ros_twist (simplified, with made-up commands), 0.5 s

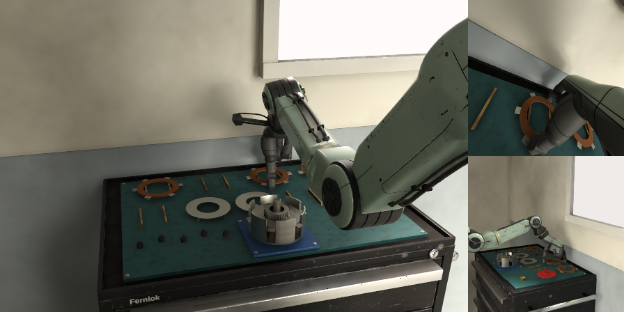R 794 -110 17, 1 0 -100, 89 -47 1, 72, tips 20 -6 149, 19 118 150, 8 52 81, -13 49 72. Base. Camera -142 362 476, 87 -34 -37, -37 -93 0

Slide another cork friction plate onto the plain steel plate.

twist: {linear: {x: -0.033, y: 0.014, z: 0.044}, angular: {x: 0.02, y: 0.00, z: 0.00}}
gripper: {position: 0.057}
thumb: {thumb_x: 0.000, thumb_y: 0.000, thumb_z: 0.000}
index: {index_x: 0.000, index_y: 0.000, index_z: 0.000}
middle: {middle_x: 0.000, middle_y: 0.002, middle_z: -0.006}
ring: {ring_x: 0.000, ring_y: 0.002, ring_z: -0.007}
cmd_vel: {linear: {x: 0.000, y: 0.000}, angular: {z: 0.000}}
